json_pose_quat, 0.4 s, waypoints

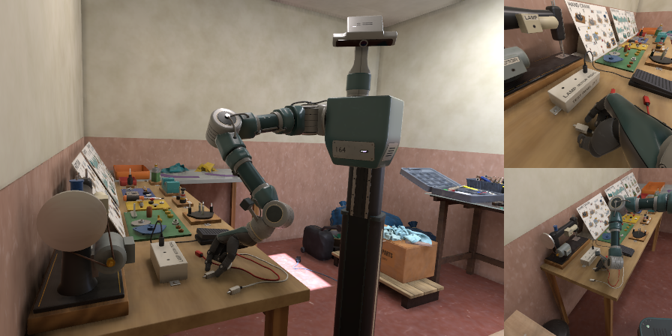R 518 -168 841, 59 -7 -81, -12 -99 -1, 14, tips 15 26 124, 16 67 125, 6 44 74, -10 40 66, -21 39 60. Base. Camera 1064 392 1203, -77 -63 -12, -64 77 4
{"arm": {"position": [0.518, -0.168, 0.841], "rotation": [0.016, 0.949, -0.061, 0.310], "gripper": 0.014, "thumb": [0.015, 0.026, 0.124], "index": [0.016, 0.067, 0.125], "middle": [0.006, 0.044, 0.074], "ring": [-0.010, 0.040, 0.066], "little": [-0.021, 0.039, 0.060]}, "base": [0.000, 0.000, 0.000]}

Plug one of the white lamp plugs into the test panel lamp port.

{"arm": {"position": [0.517, -0.168, 0.832], "rotation": [0.016, 0.948, -0.060, 0.311], "index": [0.015, 0.068, 0.126], "middle": [0.006, 0.044, 0.073], "ring": [-0.010, 0.040, 0.065]}}
